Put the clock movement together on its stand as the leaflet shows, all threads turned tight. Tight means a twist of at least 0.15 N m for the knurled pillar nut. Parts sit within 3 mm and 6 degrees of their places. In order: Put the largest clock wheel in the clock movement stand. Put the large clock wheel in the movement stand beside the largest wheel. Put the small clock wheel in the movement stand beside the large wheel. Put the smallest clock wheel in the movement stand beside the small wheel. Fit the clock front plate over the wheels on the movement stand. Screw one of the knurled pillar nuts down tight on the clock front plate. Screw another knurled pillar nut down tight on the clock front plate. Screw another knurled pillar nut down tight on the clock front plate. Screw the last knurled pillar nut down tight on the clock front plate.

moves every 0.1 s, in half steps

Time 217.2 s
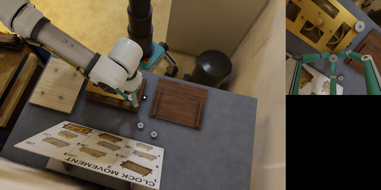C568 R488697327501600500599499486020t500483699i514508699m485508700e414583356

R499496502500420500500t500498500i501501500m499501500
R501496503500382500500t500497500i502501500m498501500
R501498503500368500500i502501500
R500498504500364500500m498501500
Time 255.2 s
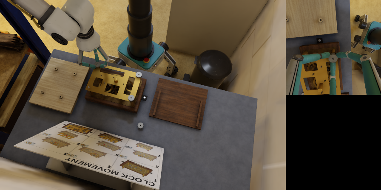C568 R453697364500600500578500563018t500484699i512508699m485507699e392562383

R503498503500632500500t500508498i489493496m511494496
R501498503500598500500t500503499i496498499m504498499
R501498503500548500500t500499500i501500500m499500500
R501498503500476500500t500499500i501501500m499500500
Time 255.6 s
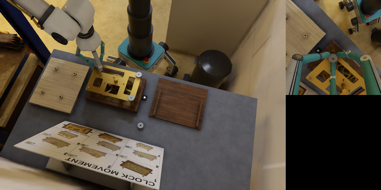C568 R453697364500600500600500496020t500483699i513508700m485508700e390564384

R501498503500416500500t500498500i501501500m498500500
R501498503500378500500t500498500i502501500m498501500e507492494
R502498501500364500500t500497500i503502500m498502500
R504498502500360500500t500499500
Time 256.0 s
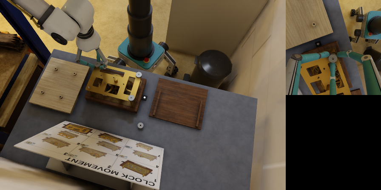C568 R453697364501600500586499552026t500480699i515510700m482508700e391562383

R502498501500358500500t500499500i503502500m499502500
R501498503500358500500t500499500i502501500
R501498503498360499500i502500500e509490493
R503498503498360499500
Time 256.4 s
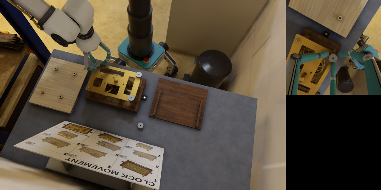C568 R453697364501600501519499598030t500479699i518511700m481510700e393560381

R501498503498360499500
R501498503500360500500e510494491
R502500501499360502500
R504498502500358500500
